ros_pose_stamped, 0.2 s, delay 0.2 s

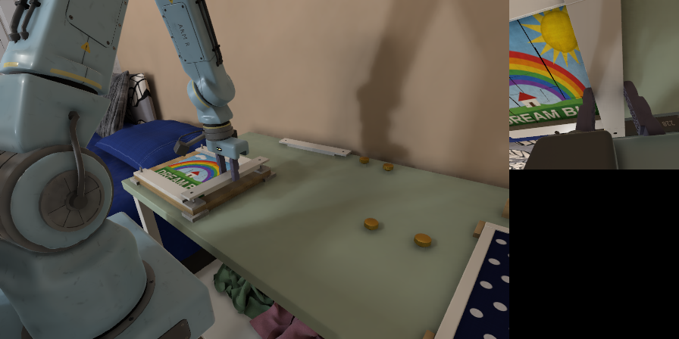R 404 128 57, 0 0 -100, 1 -100 0, 35. Base. Camera 46 -381 341, 60 67 -42, 71 -70 -10
pose: {position: {x: 0.4043, y: 0.1281, z: 0.0568}, orientation: {x: 1.000, y: 0.003, z: -0.002, w: 0.002}}
gripper: {position: 0.0350}
base: {forward: 0.0000, left: 0.0000, turn_left: 0.000}

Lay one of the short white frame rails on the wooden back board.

pose: {position: {x: 0.4053, y: 0.1283, z: 0.0553}, orientation: {x: 1.000, y: 0.003, z: -0.003, w: 0.000}}
gripper: {position: 0.0253}
